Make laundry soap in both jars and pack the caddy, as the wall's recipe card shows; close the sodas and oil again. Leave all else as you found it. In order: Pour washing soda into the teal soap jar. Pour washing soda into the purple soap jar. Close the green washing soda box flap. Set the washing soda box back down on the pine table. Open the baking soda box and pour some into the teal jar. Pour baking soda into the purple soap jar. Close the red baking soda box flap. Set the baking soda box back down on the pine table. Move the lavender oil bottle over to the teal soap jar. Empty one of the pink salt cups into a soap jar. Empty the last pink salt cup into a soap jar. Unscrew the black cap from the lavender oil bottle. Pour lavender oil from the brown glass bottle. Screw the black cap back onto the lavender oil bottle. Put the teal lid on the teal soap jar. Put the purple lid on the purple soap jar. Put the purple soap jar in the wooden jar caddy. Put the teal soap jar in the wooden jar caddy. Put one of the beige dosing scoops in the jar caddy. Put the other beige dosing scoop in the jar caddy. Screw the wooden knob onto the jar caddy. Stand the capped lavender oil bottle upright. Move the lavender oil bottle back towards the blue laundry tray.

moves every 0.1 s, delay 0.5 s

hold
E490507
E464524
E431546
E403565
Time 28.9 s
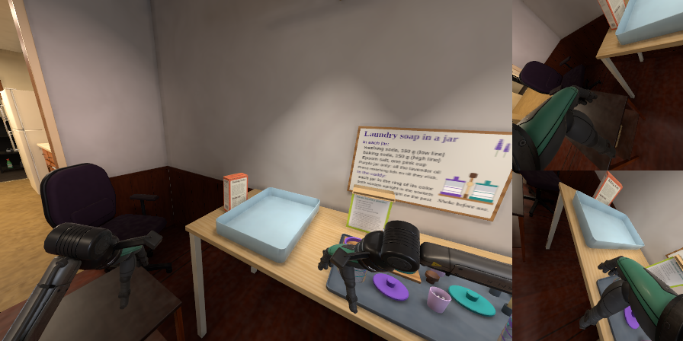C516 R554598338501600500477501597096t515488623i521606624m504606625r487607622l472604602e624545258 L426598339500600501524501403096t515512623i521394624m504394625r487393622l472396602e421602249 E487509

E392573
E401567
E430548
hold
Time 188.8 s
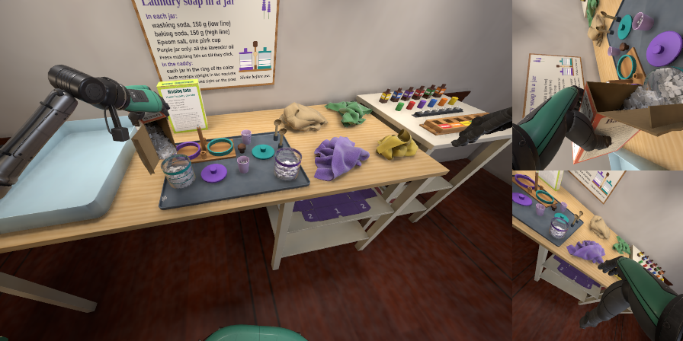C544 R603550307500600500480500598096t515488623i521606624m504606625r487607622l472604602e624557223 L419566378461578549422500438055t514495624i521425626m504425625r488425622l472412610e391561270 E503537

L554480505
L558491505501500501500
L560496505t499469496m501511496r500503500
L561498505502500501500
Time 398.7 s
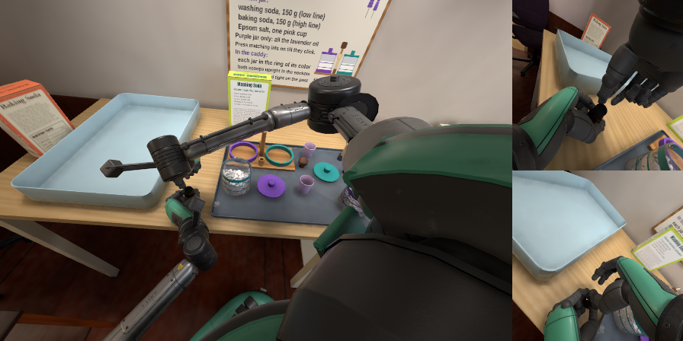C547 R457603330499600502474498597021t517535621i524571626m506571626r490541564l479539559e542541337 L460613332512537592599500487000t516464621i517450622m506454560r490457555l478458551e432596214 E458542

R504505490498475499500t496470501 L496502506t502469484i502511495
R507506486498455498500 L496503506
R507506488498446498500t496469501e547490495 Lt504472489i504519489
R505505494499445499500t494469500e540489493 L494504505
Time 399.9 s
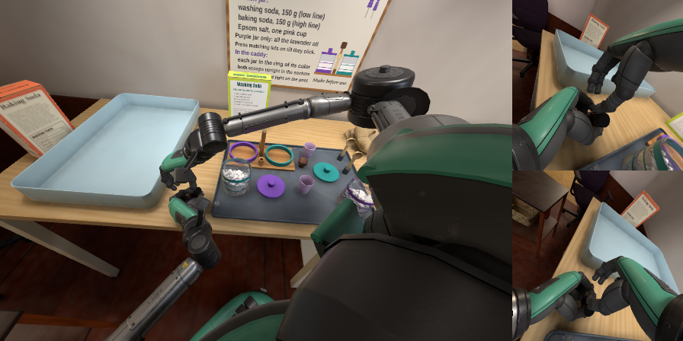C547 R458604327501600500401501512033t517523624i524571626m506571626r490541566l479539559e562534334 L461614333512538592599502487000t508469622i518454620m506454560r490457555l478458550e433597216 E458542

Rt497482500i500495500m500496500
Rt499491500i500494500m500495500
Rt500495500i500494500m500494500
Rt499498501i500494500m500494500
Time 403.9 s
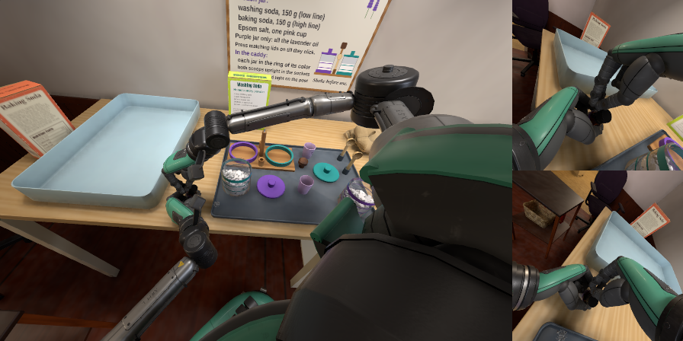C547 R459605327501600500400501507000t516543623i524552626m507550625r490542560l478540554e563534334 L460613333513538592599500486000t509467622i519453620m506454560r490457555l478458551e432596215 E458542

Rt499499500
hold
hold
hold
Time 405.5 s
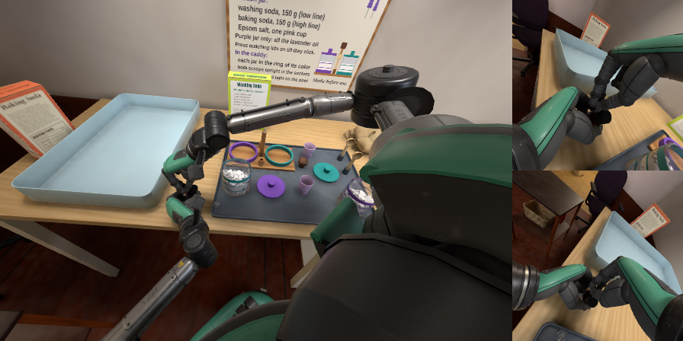C547 R459605327501600500400501507000t516543623i524552626m506550625r490542560l479540555e563534334 L460613333513538592599500486000t508467622i519454620m506454560r490457555l478458551e432596215 E458542

hold
hold
hold
hold
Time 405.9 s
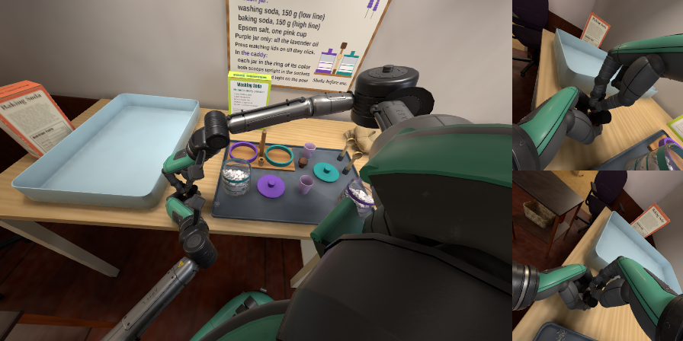C547 R459605327501600500400501507000t516543623i524552626m506550625r490542560l479540555e563534334 L460613333513538592599500486000t508467622i519454620m506454560r490457555l478458551e432596215 E458542

hold
hold
hold
hold
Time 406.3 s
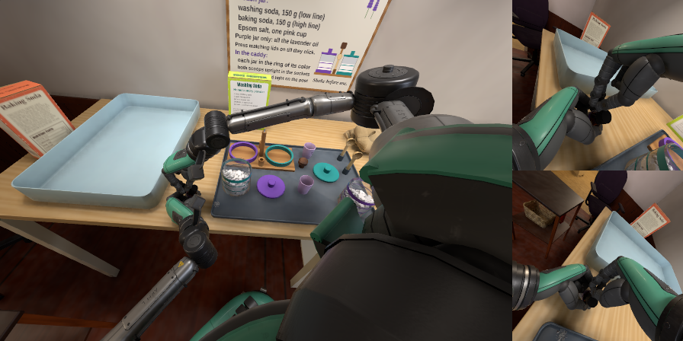C547 R459605327501600500400501507000t516543623i524552626m506550625r490542560l479540555e563534334 L460613333513538592599500486000t508467622i519454620m506454560r490457555l478458551e432596215 E458542

hold
hold
hold
hold
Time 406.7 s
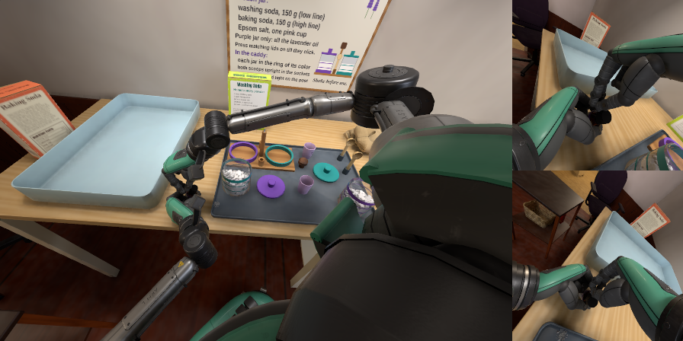C547 R459605327501600500400501507000t516543623i524552626m506550625r490542560l479540555e563534334 L460613333513538592599500486000t507467622i519454620m506454560r490457555l478458551e432596215 E458542

hold
hold
Rt499500500
hold
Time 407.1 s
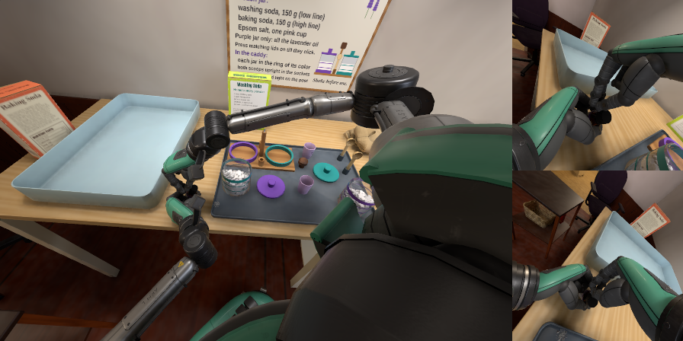C547 R459605327501600500400501507000t516543623i524552626m506550625r490542560l479540555e563534334 L460613333513538592599500486000t507467622i519454620m506454560r490457555l478458551e432596215 E458542

hold
hold
hold
hold
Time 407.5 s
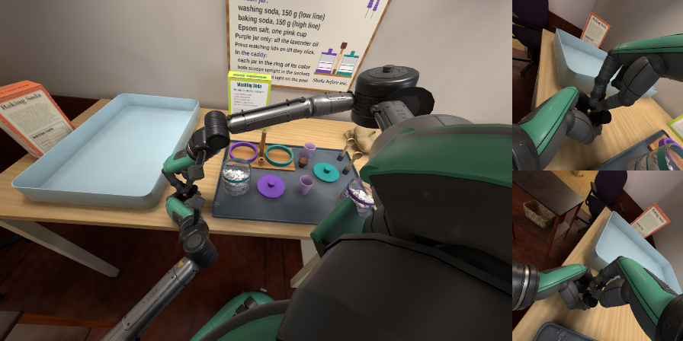C547 R459605327501600500400501507000t516543623i524552626m506550625r490542560l479540555e563534334 L460613333513538592599500486000t507467622i519454620m506454560r490457555l478458551e432596215 E458542

hold
hold
hold
hold
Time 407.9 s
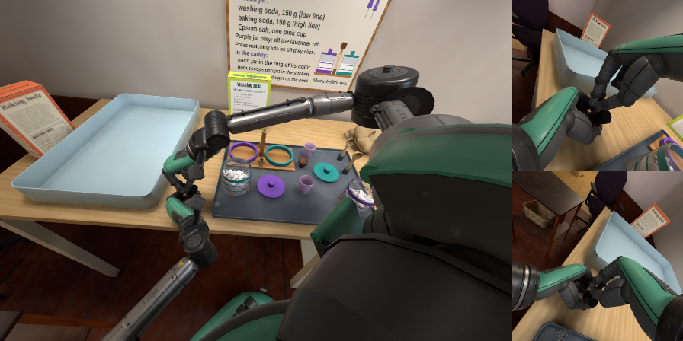C547 R459605327501600500400501507000t516543623i524552626m506550625r490542560l479540555e563534334 L460613333513538592599500486000t507467622i519454620m506454560r490457555l478458551e432596215 E458542

hold
hold
hold
hold
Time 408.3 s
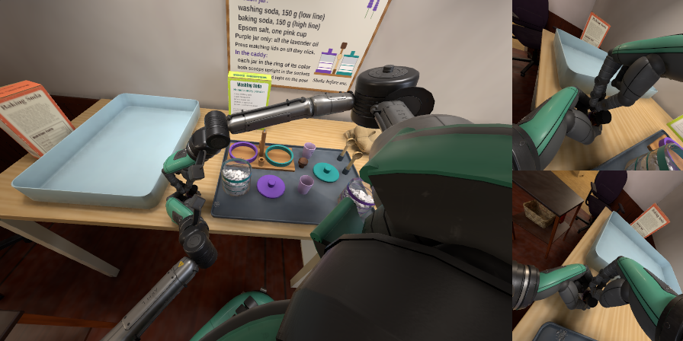C547 R459605327501600500400501507000t516543623i524552626m506550625r490542560l479540555e563534334 L460613333513538592599500486000t507467622i519454620m506454560r490457555l478458551e432596215 E458542

hold
hold
hold
hold
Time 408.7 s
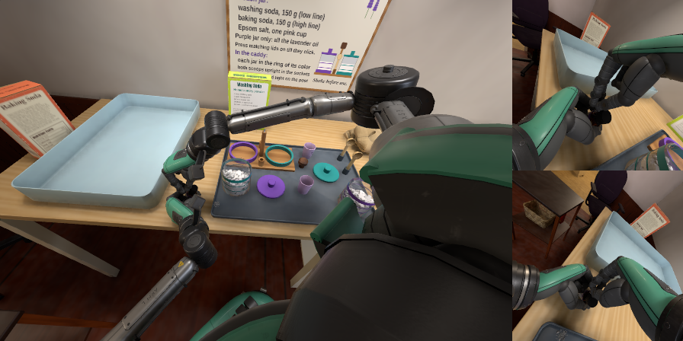C547 R459605327501600500400501507000t516543623i524552626m506550625r490542560l479540555e563534334 L460613333513538592599500486000t507467622i519454620m506454560r490457555l478458551e432596215 E458542

hold
hold
hold
hold
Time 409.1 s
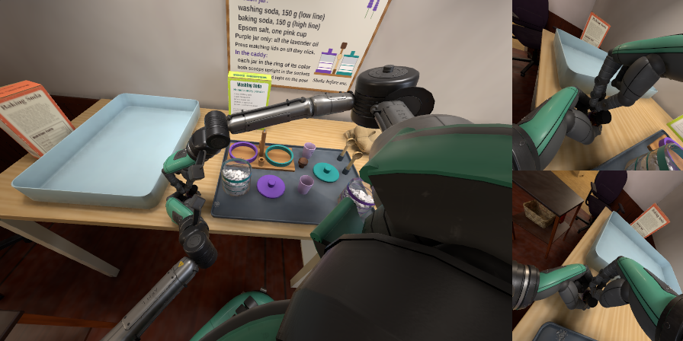C547 R459605327501600500400501507000t516543623i524552626m506550625r490542560l479540555e563534334 L460613333513538592599500486000t506467622i519454620m506454560r490457555l478458551e432596215 E458542

hold
hold
hold
R498498500
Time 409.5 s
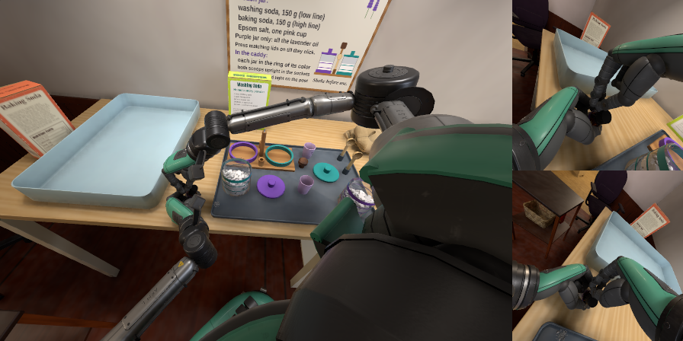C547 R459605327501600500400501507000t516543623i524552626m506550625r490542560l479540555e563534334 L459613333513538592599500486000t506467622i519454620m506454560r490457555l478458551e432596215 E458542

R497495500 Lt506472490i503517489
R496492501
R496490500
R498489500
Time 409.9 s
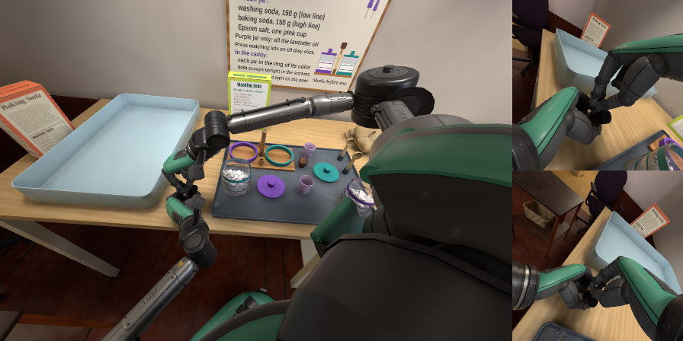C547 R459605327501600500400501507000t516543623i524552626m506550625r490542560l479540555e563534334 L459613333513538592599500486000t506467622i519454620m506454560r490457555l478458551e432596215 E458542

R499490500
R500494500
hold
hold
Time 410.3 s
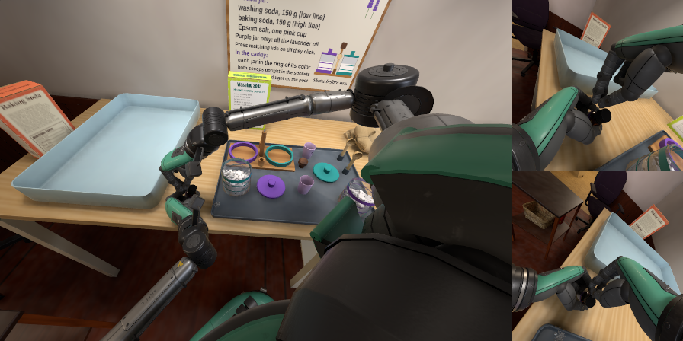C547 R457601327501600500400501507000t516542623i524551626m506550625r490542560l479540555e563533334 L459613333513538592599500486000t507467622i519454620m506454560r490457555l478458551e432596215 E458542

Rt499502500
hold
hold
Ri499497499
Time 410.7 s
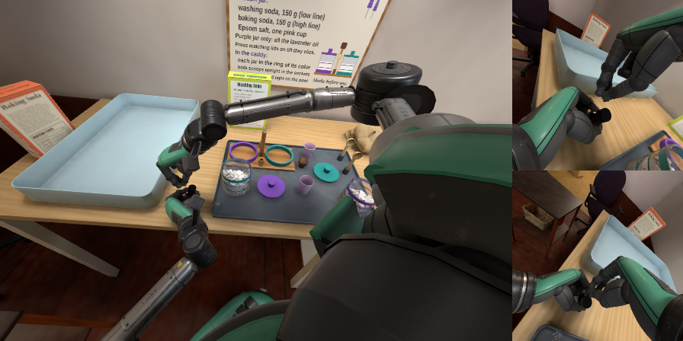C547 R457599327501600500400501507000t516542623i524551626m506550625r490542560l479540555e563533334 L459613333513538592599500486000t507467622i519454620m506454560r490457555l478458550e432596215 E458542

Rt499501499i499498499r500499500
Rt499494501i501506501m500507501r500499501l500500502
Rt499483501i502516501m501520502r500500502
Rt499478501i500518500m501523500r500501504
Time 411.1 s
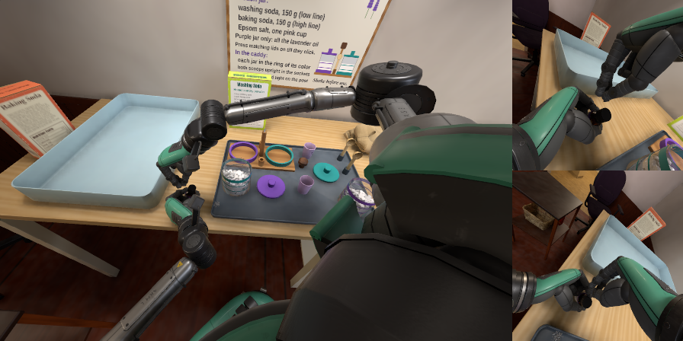C547 R457599327501600500400501507000t516542624i524551626m506550625r490542560l479540555e563533334 L459613333513538592599500486000t508467622i519454620m506454560r490457555l478458550e432596215 E458542

Ri499516499m500517499l500500502
Ri499510499r500500502
Rr500499501
Rl500499501
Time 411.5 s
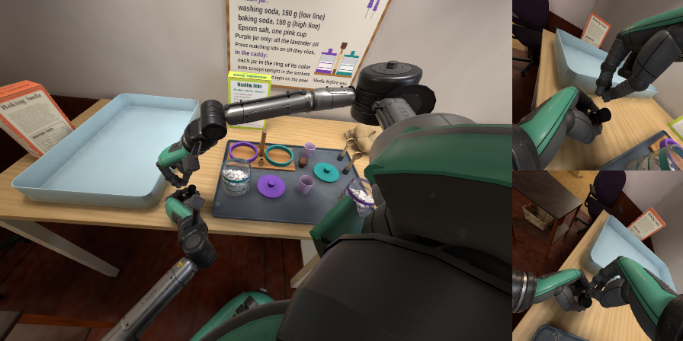C547 R457599327501600500400501507007t515536624i525557626m507558626r490541561l478540556e563533334 L459613333512538592599500486000t508467622i519454620m506454560r490457555l478458550e432596215 E458542

Rr500499501
hold
Rl501500501
hold
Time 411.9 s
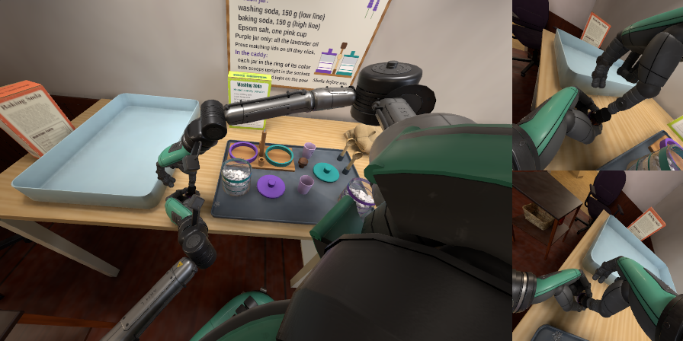C547 R457599327501600500400501507039t515520624i524574625m507574625r490542565l478540558e563533334 L459613333512538592599500486000t508467622i519454620m506454560r490457555l478458550e432596215 E458542

hold
hold
hold
R502500500
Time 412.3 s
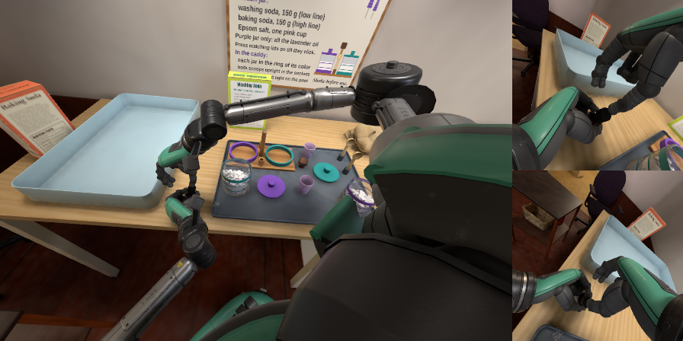C547 R457599327501600500400501507040t514519624i524574625m507575625r490541566l478539559e563533334 L459613333512538592599500486000t508467622i519454620m506454560r490457555l478458550e432596215 E458542

R505500499
R507500499
R508500499
R508500498
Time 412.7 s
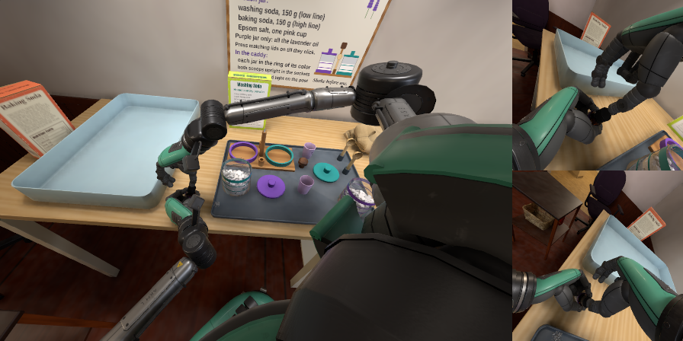C547 R457599327501600500400501507040t514519624i524574625m507575625r490541566l479539559e563533334 L459613333512538592599500486000t508467622i519454620m506454560r490457555l478458550e432596215 E458542

R508501498
R506503499
R504505499
R502508499
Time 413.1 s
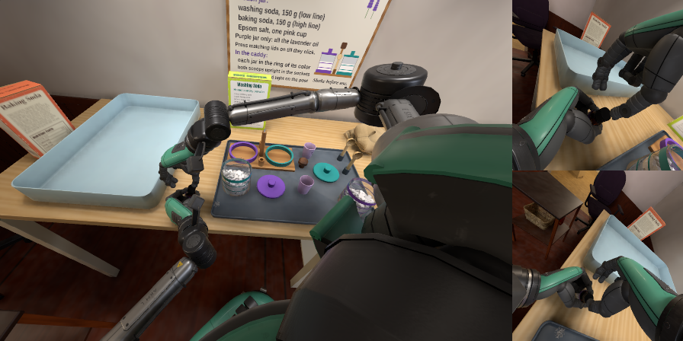C547 R460599326500600500400500507040t515519624i524574625m507575625r490541566l479539559e566533333 L459613333512538591599500486000t508467622i519454620m506454560r490457555l478458550e432596215 E458542

R501510500
R500510501
R500508500
hold
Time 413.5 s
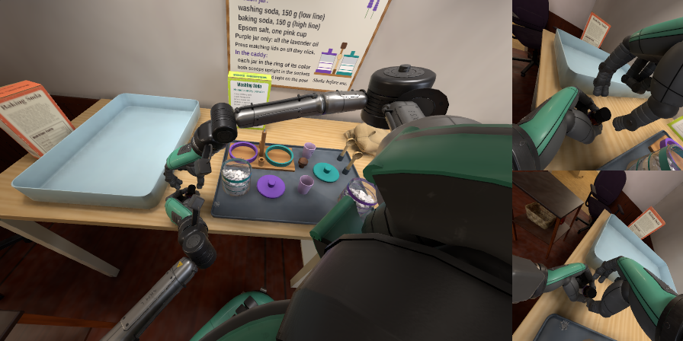C547 R463600326500600500400500507040t514519624i524574625m507575625r490541566l479539559e569533332 L459613333512538591599500486000t508467622i519454620m506454560r490457555l478458550e432596215 E458542

hold
hold
hold
R498501501t501504500i500496500m500496500
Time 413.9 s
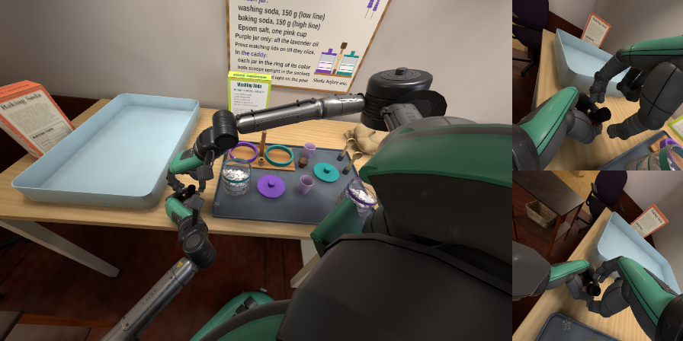C547 R463604325501600500400501507040t514519624i524574625m507575625r490541566l479539559e568535332 L459613333512538591599500486000t508467622i519454620m506454560r490457555l478458550e432596215 E458542

R496501502t501510500i500490500m500490500
R495500503t501504500i500498500m500498500
R495500503t500508498i499497499m499497499r500500498l500500499
R495501502t499500500i500496500m500496500r500500501l500499500
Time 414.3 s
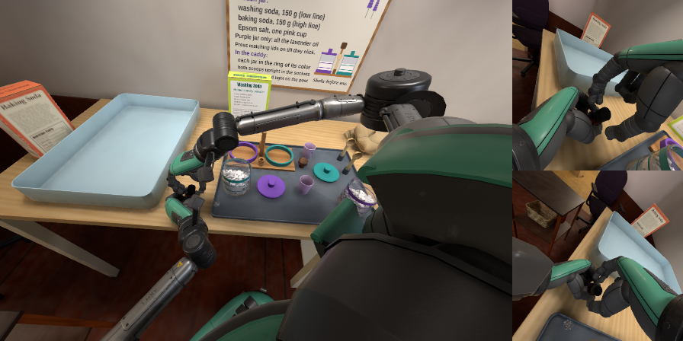C547 R463604325501600500400501507040t514519624i524574625m507575625r490541566l479539559e568535332 L459613333512538591599500486000t508467622i519454620m506454560r490457555l478458550e432596215 E458542

R495501502t500503500i500497500m500497500r500499500
R495500503t500507498i500496499m500497499r500500499l500500499 Lt502473489i503519488
R495500503t500513497i499496499m500497498r500500497l501500497
R495500503r500500497
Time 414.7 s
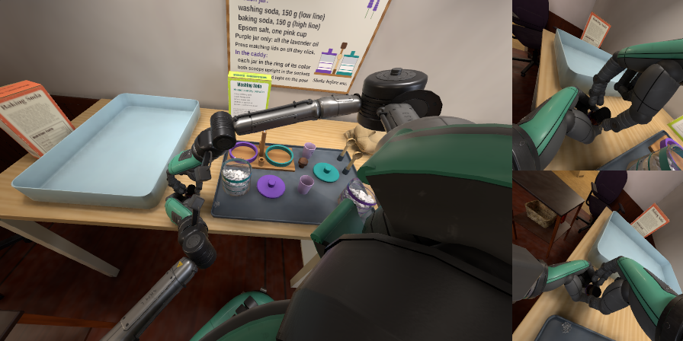C547 R461604326501600500400501507029t516525624i524569625m507569625r490541565l479539559e566535333 L459613333512538591599500487000t508466622i519453620m506454560r490457555l478458550e432596215 E458542

R495500502m500497499r500500497l501501497e494496502
R496500502r500500497l501501497 Lt500475489
Rr500500497
Rr500500497l500500498
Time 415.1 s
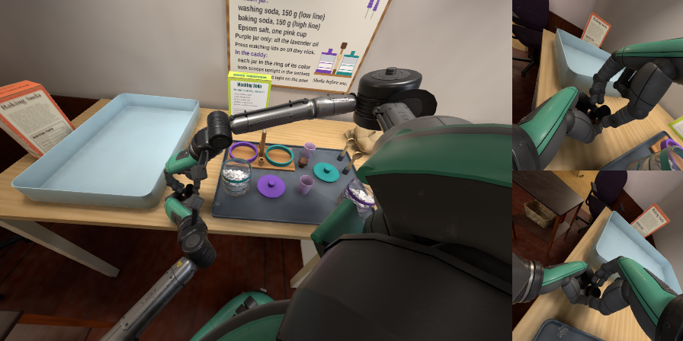C547 R460605327501600500400501507023t516526624i523563624m506564624r490540564l479539558e565535334 L458614333512539591599500487000t509466622i519452620m506454560r490457555l478458550e432596215 E458542

Rr500501497l500500498
hold
Rt499507499i500501500m500502501r500501498l500501498 Lt498476490i504522487
Rt500510498i501500500m500501501
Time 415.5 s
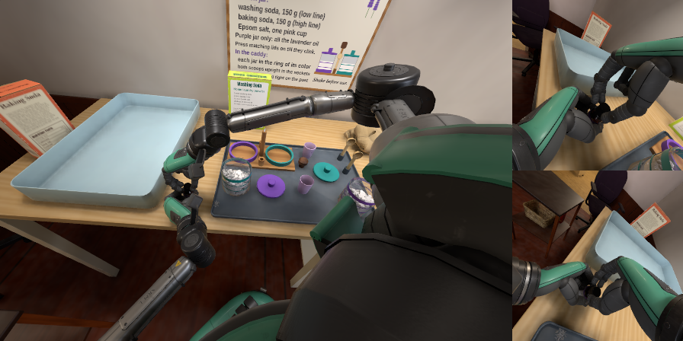C547 R459604327501600500400501507020t516527624i523561624m506562623r490540560l479540554e563533334 L458613333512539591599499487000t510465622i518451621m506454560r490457555l478458550e432596215 E458542

Rr499501499
Ri500499500m500499500l500501499
Rr499502499
Rl500501500
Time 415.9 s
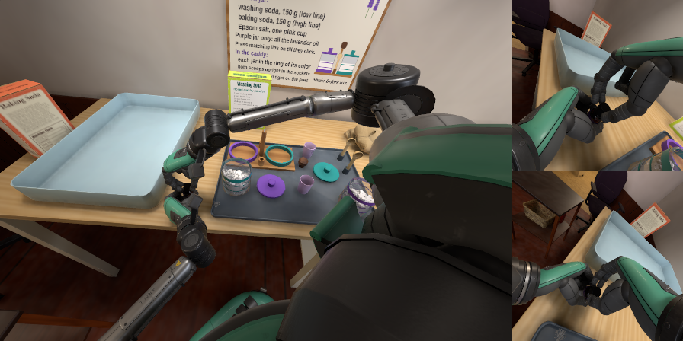C547 R459604327501600500400501507020t516527624i523561624m506562623r490541557l479540552e563533334 L458613333512539591599499487000t510465622i518451621m506454560r490457555l478458550e432596215 E458542

Lt497476489i504523485
hold
hold
hold
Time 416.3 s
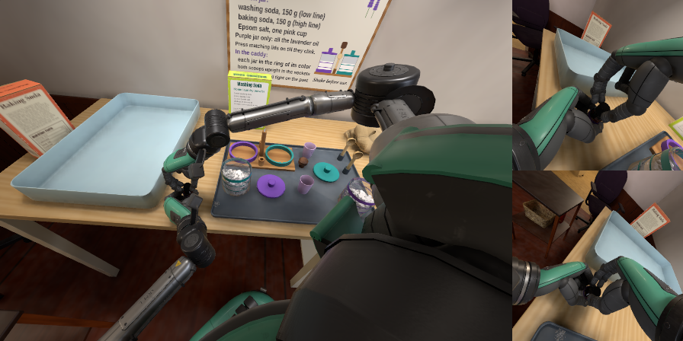C547 R459604328501600500400501507019t517527624i523561624m506562624r490542556l478542551e563533334 L458613333512539591599499487000t510465622i518451621m506454560r490457555l478458550e432596215 E458542

hold
hold
Lt496476490i503521486
hold
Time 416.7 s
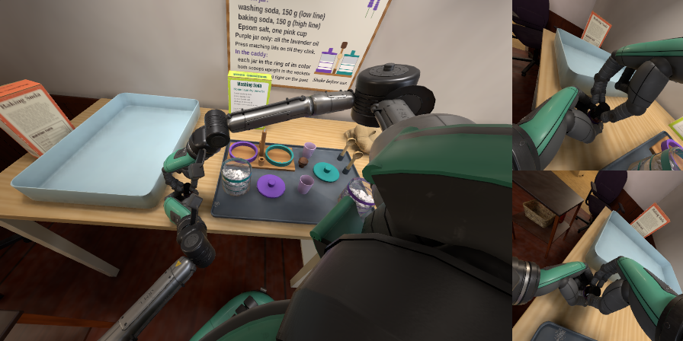C547 R459604327501600500400501507019t517528624i523561624m506562624r490543556l478542551e563533334 L458613333513539591599499487000t510465622i519452620m506454560r490457555l478458550e432596215 E458542

hold
hold
hold
hold
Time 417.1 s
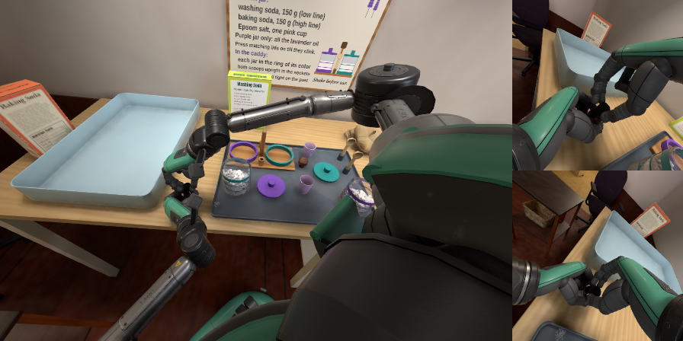C547 R459604327501600500400501507019t517528624i523561624m506562624r490543556l478542551e563533334 L458613333513539591599499487000t510466622i519452620m506454560r490457555l478458550e432596215 E458542

hold
hold
hold
hold
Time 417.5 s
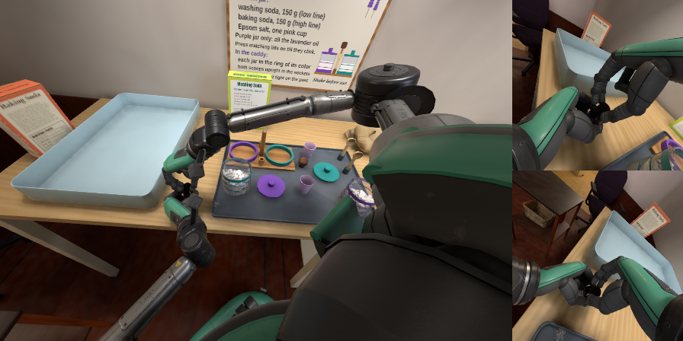C547 R459604327501600500400501507019t517527624i523561624m506562624r490543556l478542551e563533334 L458613333513539591599499487000t509466622i519452620m506454560r490457555l478458550e432596215 E458542

hold
hold
hold
hold
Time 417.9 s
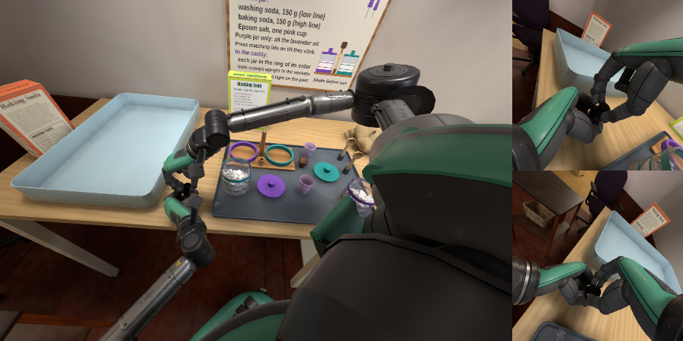C547 R459604327501600500400501507019t517527624i523561624m506562624r490543556l478542551e563533334 L458613333513539591599499487000t509466622i519452620m506454560r490457555l478458550e432596215 E458542

hold
hold
hold
hold
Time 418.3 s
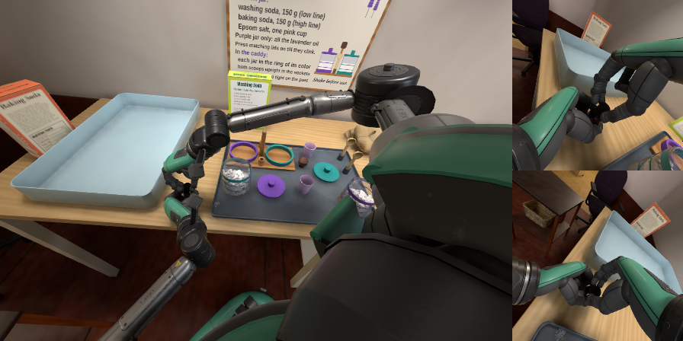C547 R459604328501600500400501507019t517528624i523561624m506562624r490543556l478542551e563533334 L458613333513539591599499487000t509466622i519452620m506454560r490457555l478458550e432596215 E458542

hold
hold
hold
hold
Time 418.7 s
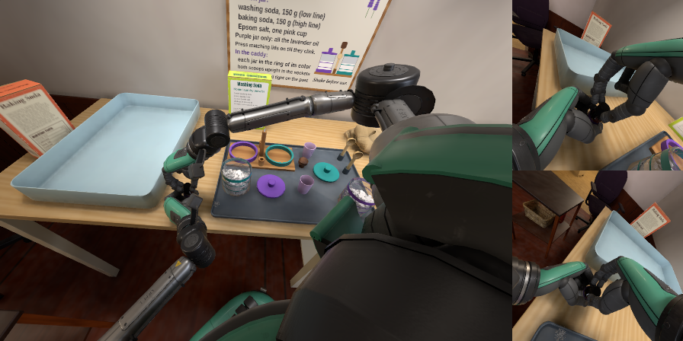C547 R459604328501600500400501507019t517528624i523561624m506562624r490543556l478542551e563533334 L458613333513539591599499487000t509466622i519452620m506454560r490457555l478458550e432596215 E458542

hold
hold
hold
hold
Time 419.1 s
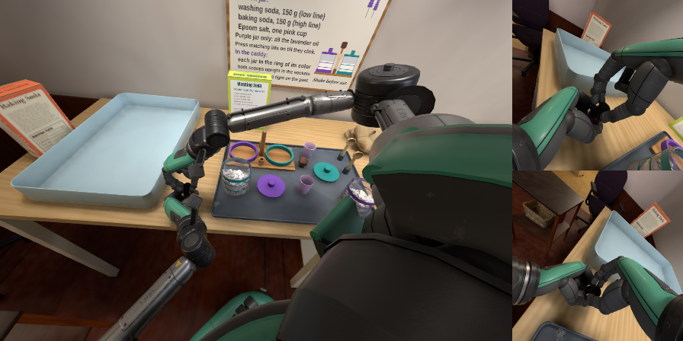C547 R459604328501600500400501507019t517528624i523561624m506562624r490543556l478542551e563533334 L458613333513539591599499487000t509466622i519452620m506454560r490457555l478458550e432596215 E458542

hold
hold
hold
hold
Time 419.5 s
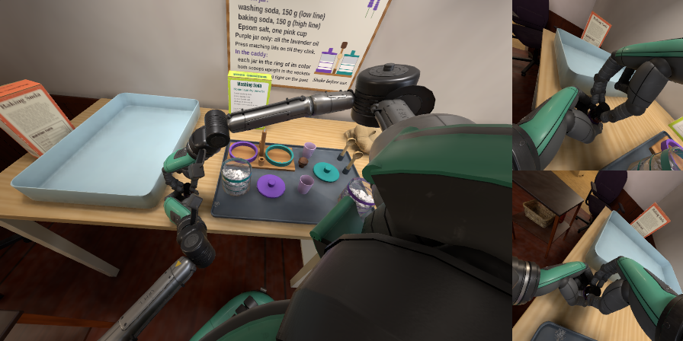C547 R459604328501600500400501507019t517528624i523561624m506562624r490543556l478542551e563533334 L458613333513539591599499487000t509466622i519452620m506454560r490457555l478458550e432596215 E458542

hold
hold
hold
hold
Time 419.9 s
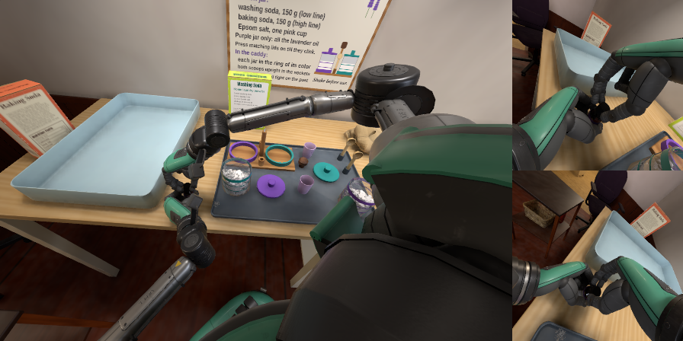C547 R459604328501600500400501507018t517528624i523561624m506562624r490543556l478542551e563533334 L458613333513539591599499487000t509466622i519452620m506454560r490457555l478458550e432596215 E458542

hold
hold
hold
hold
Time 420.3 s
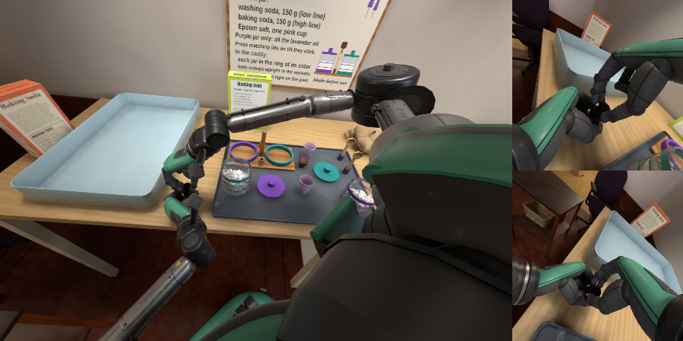C547 R459604328501600500400501507018t517528624i523561624m506562624r490543556l478542551e563533334 L458613333513539591599499487000t508466622i519452620m506454560r490457555l478458550e432596215 E458542

hold
Lt497474489i503520488
hold
hold
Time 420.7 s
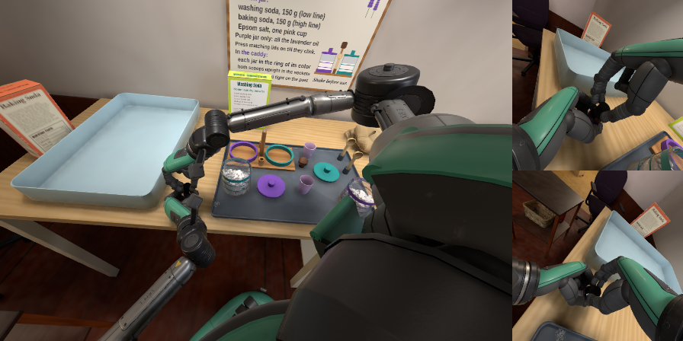C547 R459604328501600500400501507018t517528624i523561624m506562624r490543556l478542551e563533334 L458613333513539591599499487000t508466622i519452620m506454560r490457555l478458550e432596215 E458542

hold
hold
hold
hold
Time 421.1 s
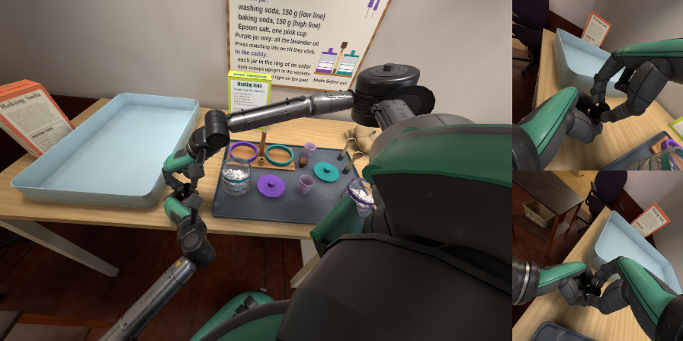C547 R459604328501600500400501507018t517528624i523561624m506562624r490543556l478542551e563533334 L458613333513539591599499486000t508466622i518452620m506454560r490457555l478458550e432596215 E458542

Rt499512496i500499499m500499499
Rt500520494i499495498m499495498
Rt501521493i499494498m499494498
Rt501522493i499494499m500493498 Li504521486
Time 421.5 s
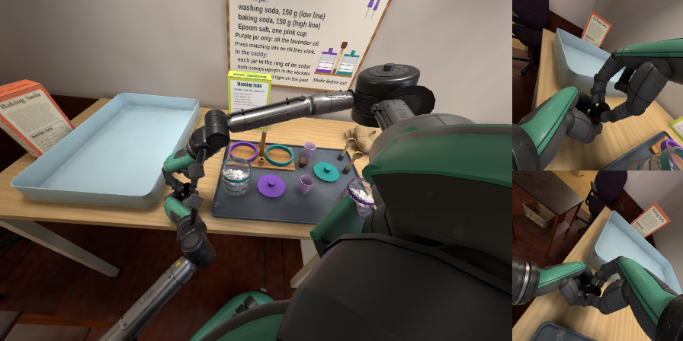C547 R459604328501600500400501507018t517528624i523561624m506562624r490543556l478542551e563533334 L458613333513538591599499486000t508466622i518452620m506454560r490457555l478458550e432596215 E458542

Rt501522493i500495499m500492497
hold
Li504520487
R498500501500504500500t500523492
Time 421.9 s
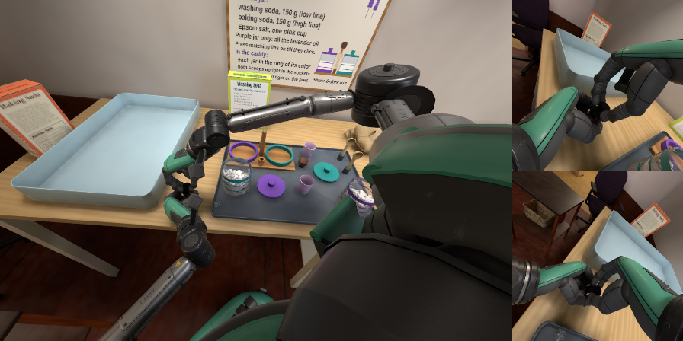C547 R459605327501600500400501507013t517531623i522557623m506560623r490543556l478542551e563534334 L458613333513539591599499487000t508466622i518452620m506454560r490457555l478458550e432596215 E458542

R498500501500519500500e499510500
R498500501500534500500t500523491
R498500502501543501500
R497499502501545501500m499490496
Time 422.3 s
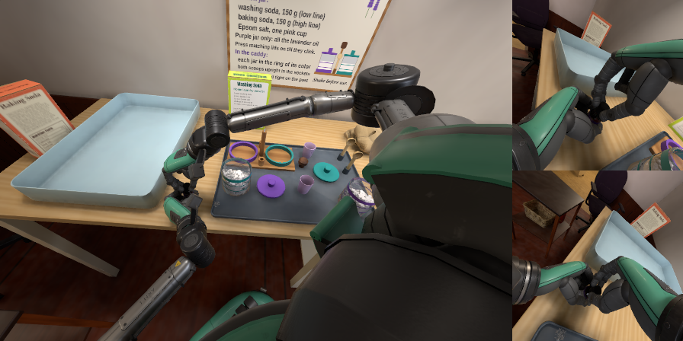C547 R459605327501600500400501507012t517531624i523556623m506560624r490543556l478542551e563533334 L458613333513539591599499487000t508466622i518452620m506454560r490457555l478458550e432596215 E458542

R498499503501545501500t505522492
R498499503501542500500t509523492i499500500e466506505
R499499503501527500500
R499499503501511500500t509524492i500496499m500486495
